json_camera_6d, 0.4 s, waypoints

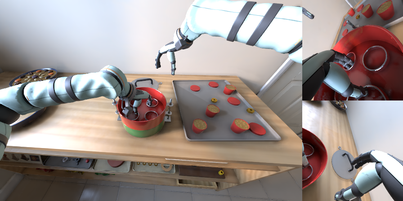R 59 -132 435, 1 73 69, -68 -50 54, 70, tips 13 -2 104, 18 80 105, 3 81 105. L -35 33 454, -2 68 73, -75 47 -46, 57, tips 13 -5 105, 18 -74 105, 4 -75 105. Base. Head 4 29. Camera 414, -2 -72 -69
{"right": {"position": [0.059, -0.132, 0.435], "rotation": [-0.737, 0.471, -0.485, -0.676, -0.500, 0.542], "gripper": 0.070, "thumb": [0.013, -0.002, 0.104], "index": [0.018, 0.080, 0.105], "middle": [0.003, 0.081, 0.105]}, "left": {"position": [-0.035, 0.033, 0.454], "rotation": [0.660, 0.557, -0.504, -0.751, 0.470, -0.464], "gripper": 0.057, "thumb": [0.013, -0.005, 0.105], "index": [0.018, -0.074, 0.105], "middle": [0.004, -0.075, 0.105]}, "base": [0.000, 0.000, 0.000], "head": [0.068, 0.504]}

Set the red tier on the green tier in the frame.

{"right": {"position": [0.109, -0.102, 0.382], "rotation": [-0.585, 0.564, -0.583, -0.811, -0.395, 0.432], "gripper": 0.072, "thumb": [0.013, -0.003, 0.104], "index": [0.018, 0.082, 0.105], "middle": [0.003, 0.081, 0.105]}, "left": {"position": [-0.035, 0.033, 0.453], "rotation": [0.658, 0.558, -0.505, -0.752, 0.469, -0.462], "gripper": 0.063, "thumb": [0.013, -0.001, 0.105], "index": [0.018, -0.076, 0.105], "middle": [0.004, -0.078, 0.105]}, "base": [0.000, 0.000, 0.001], "head": [0.068, 0.506]}
